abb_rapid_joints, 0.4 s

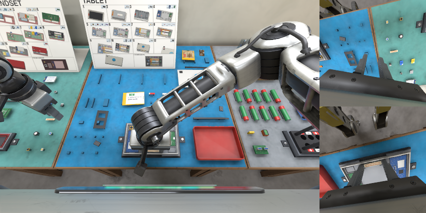R joints 78 3 -118 112 -113 69 -63, 243 26 28, 1 0 -100, 1 100 0, 54. L joints 82 82 -101 121 79 -74 16, 334 350 112, 0 0 -100, 41 91 0, 32. Torso joints 463. Base. Head 0 58. Camera 109 0 519, 53 0 -85, 0 -100 0
T_ROB_R: MoveAbsJ [78.5,3.3,-117.7,112.2,-113.4,69.4,-63.4], vmax, fine, tool0;
T_ROB_R: g_MoveTo 54.1;
T_ROB_L: MoveAbsJ [82.1,82.0,-101.3,120.7,79.0,-74.0,16.1], vmax, fine, tool0;
T_ROB_L: g_MoveTo 32.0;
Set_torso [462.9];
Set_base [0.0,0.0,0.0];
Set_head [0.0,58.0];

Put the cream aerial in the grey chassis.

T_ROB_R: MoveAbsJ [79.2,3.5,-117.1,112.9,-112.8,69.9,-63.2], vmax, fine, tool0;
Set_head [0.0,57.9];
